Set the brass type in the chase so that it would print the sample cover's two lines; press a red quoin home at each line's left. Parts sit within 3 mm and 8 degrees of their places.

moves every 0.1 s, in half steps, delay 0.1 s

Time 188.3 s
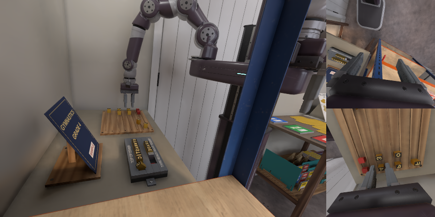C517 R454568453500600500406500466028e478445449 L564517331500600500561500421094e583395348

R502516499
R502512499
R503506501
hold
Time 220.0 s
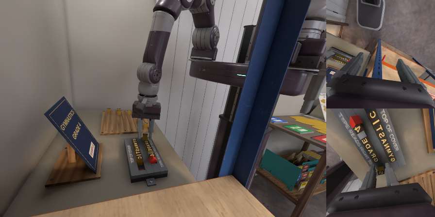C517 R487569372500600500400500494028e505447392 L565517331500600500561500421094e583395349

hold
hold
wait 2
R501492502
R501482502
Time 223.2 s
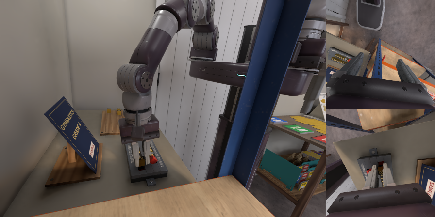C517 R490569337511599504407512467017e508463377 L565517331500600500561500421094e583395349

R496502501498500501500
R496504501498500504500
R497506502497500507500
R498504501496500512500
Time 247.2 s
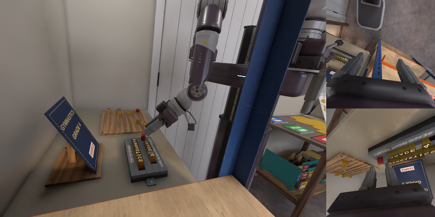C517 R489563374435575507495505400028e532454390 L565517331500600500561500421094e584395349

R501494502501504456500
R501496502499504455500
R501498502496504455500
R501498502492504457500
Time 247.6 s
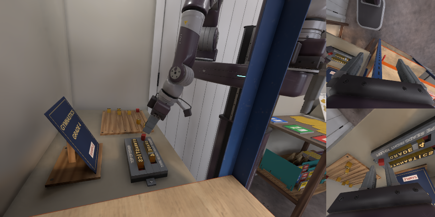C517 R489562374463592509495508400028e521443390 L565517331500600500561500421094e584395349

R501500502491504465500
R501502502491502470500
R501500502492500474500
R501500502494502480500
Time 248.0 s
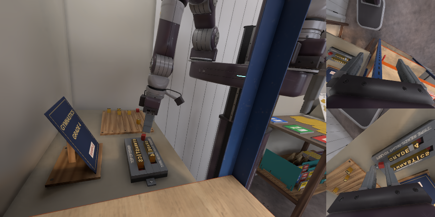C517 R489562374492600503495503400028e503437386 L565517331500600500561500421094e584395349

R499502503495502486500
hold
hold
hold
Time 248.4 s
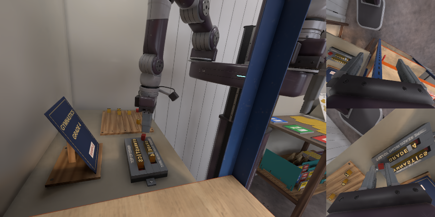C517 R488562374500600500494500400028e499437385 L564517331500600500561500421094e584395349

hold
R500510500499500498496
R498522501499502498500
R498524501
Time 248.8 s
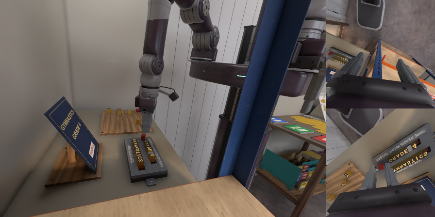C517 R489563374500600500494500400024e498438385 L565517331500600500561500421094e584395349

R501522502
R503518501
R503514501
R501508502
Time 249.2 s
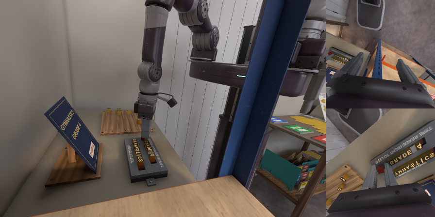C517 R488568374501600500493500400024e497442384 L565517331500600500561500421094e584395349

hold
hold
hold
R501498502500500500485
hold
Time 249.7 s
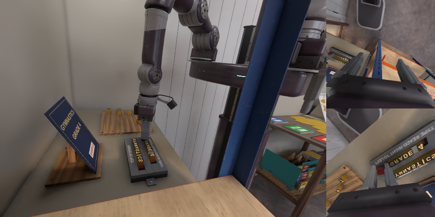C517 R488569374501600500493500400024e497444384 L565517331500600500561500421094e584395349

hold
hold
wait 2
R501490502
R501482502
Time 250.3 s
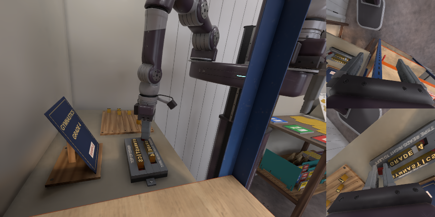C517 R488569374501600500493500400017e497443384 L565517331500600500561500421094e584395349

R501474502
R502470499500502500500
R505478489500512500500
R509486477502524499500
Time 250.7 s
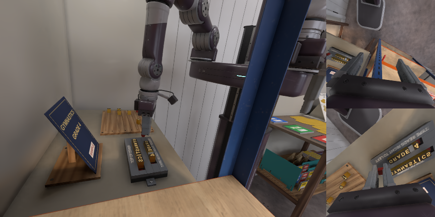C517 R488564374501600500493500400017e498439385 L565517331500600500561500421094e584395349

R515494461502540496500
R519498449504554495500
R522498439504562495500
R522498437504564495500
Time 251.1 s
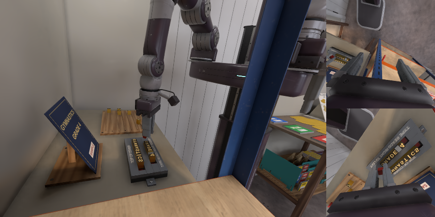C517 R492563364504600502458503409017e503440380 L565517331500600500561500421094e584395349

R522498437504566495500
R522498437507566496500
R522498439507562496500
R519500446506556498500
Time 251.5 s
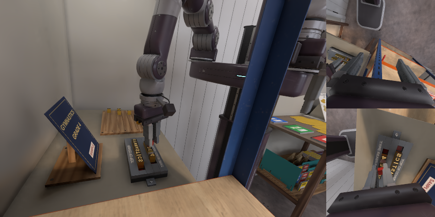C517 R496563351508600504424509436017e507443376 L565517331500600500561500421094e584395349

R515506461504542499500
R510510476502528499500
R505510489499514498500
R501508497500504500500
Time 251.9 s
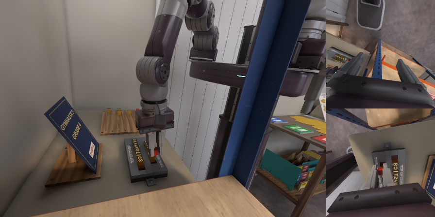C517 R499565341511599504407512465017e510449372 L565517331500600500561500421094e584395349

hold
hold
hold
hold
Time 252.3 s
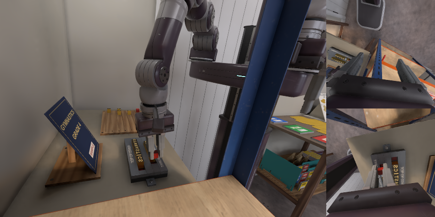C517 R499565341511599504407512466017e510450372 L565517331500600500561500421094e584395349

hold
hold
R499496503
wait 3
R499502503
R501506504499502498500
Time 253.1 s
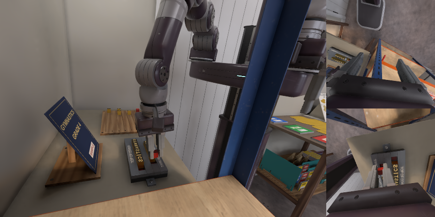C517 R499565341511599504407512466017e510450372 L565517331500600500561500421094e584395349

R501508504
R499510503
R501510502
R501508504
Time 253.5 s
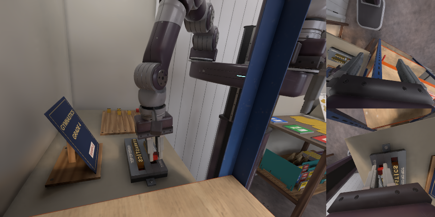C517 R499568341512599504407513467017e509452372 L565517331500600500561500421094e584395349

R501506504
R501506504
R499506503
R497502499
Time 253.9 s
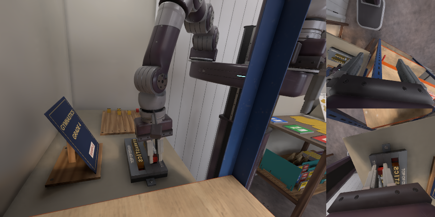C517 R499569342512599504407513467017e509453371 L565517331500600500561500421094e584395349

R496502501499500503500
R494504499498500504500
R497506502497500507500
R498502501497500509500
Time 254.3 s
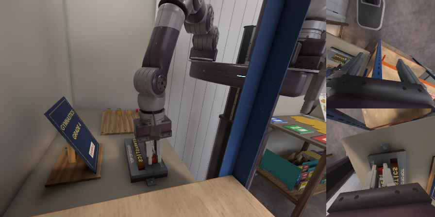C517 R498570341511599504406512467017e509454371 L565517331500600500561500421094e584395349

R500502500495500513500
R501504502495500513500
R503504501495500511500
hold
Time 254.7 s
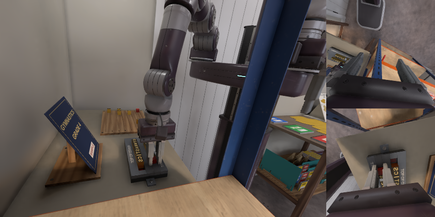C517 R498571341501600500406501467017e511453371 L565517331500600500561500421094e584395349

hold
R501504504
R501506504
R501510504
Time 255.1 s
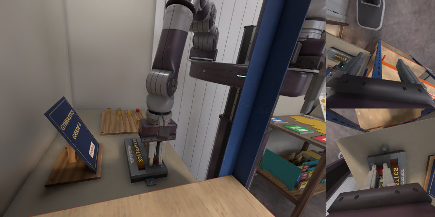C517 R499571341500600499406500467017e512452370 L565517331500600500561500421094e584395349

R501514504
R501516504
R499518503
hold
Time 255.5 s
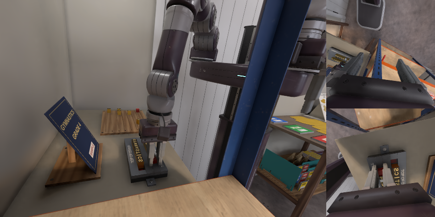C517 R499572341500600500406500467017e512453370 L565517331500600500561500421094e583395349

hold
hold
R499510503
R499502503
R499498503
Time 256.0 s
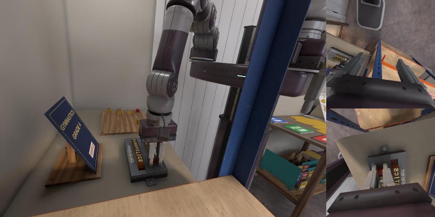C517 R499572341500600500406500467017e512453370 L565517331500600500561500421094e583395349

R499494503
hold
hold
R501498504
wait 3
R499498503
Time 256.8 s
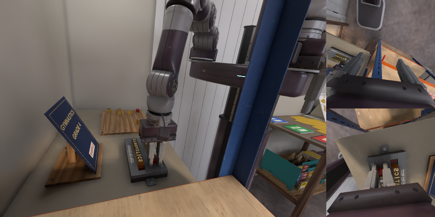C517 R499572341500600500406500467017e512453370 L565517331500600500561500421094e584395349

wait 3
R499498503500500500510
R499498503500500500506
hold
hold
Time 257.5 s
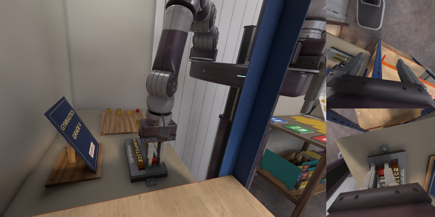C517 R499572341500600500406500467023e512453370 L565517331500600500561500421094e584395349

R501494502
R501480502
R501466504
R499460513
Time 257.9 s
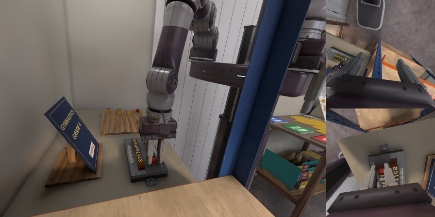C517 R499569341500600500406500467023e513451370 L565517331500600500561500421094e584395349

R494462523500500500505
R486476548
R481490571
R475498594
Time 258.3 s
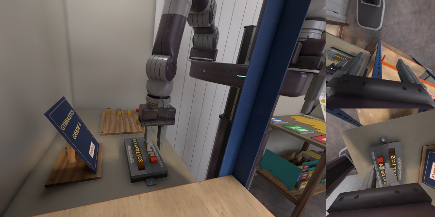C517 R496563351500600499406500467028e509441375 L565517331500600500561500421094e584395349

R470500609
R470498617
R470498617
R469500615
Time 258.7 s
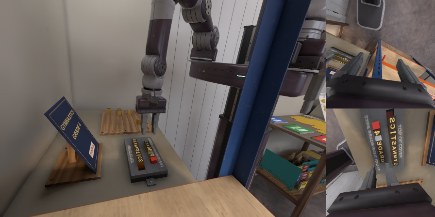C517 R490563372500600499406500467028e501438383 L565517331500600500561500421094e584395349

R470500612e454496579 Le499500498
R471500614e470500598 Le499500498
R471498614501500497500e478502607 Le499500498
R469496615e482500609 Le496500498
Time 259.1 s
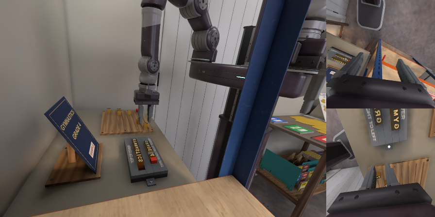C517 R483563401500600500406500467028e489437405 L564517331500600500561500421094e584395349

R466498614e482502609 Le495500496
R464498611e485502607 Le495500496
R462496612e490502606
R462496612e500502607 Le500500500
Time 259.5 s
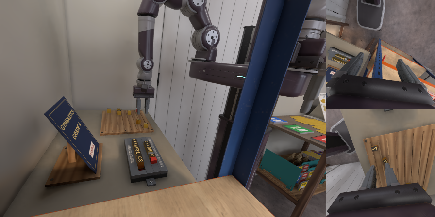C517 R477563423500600500406500467028e485437422 L564517331500600500561500421094e583395348

R462496612e503504601
R465496608498500501500e503504594
R471498599e506508583 Le499500498
R477504581 Le504500502
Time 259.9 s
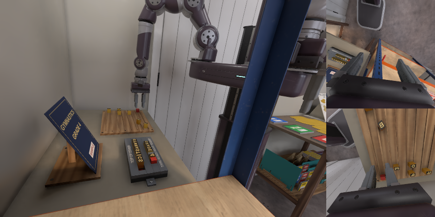C517 R470563447501600499406500467028e483438444 L564517332500600500561500421094e583395348

R487510555
R493508529
R498506511
hold
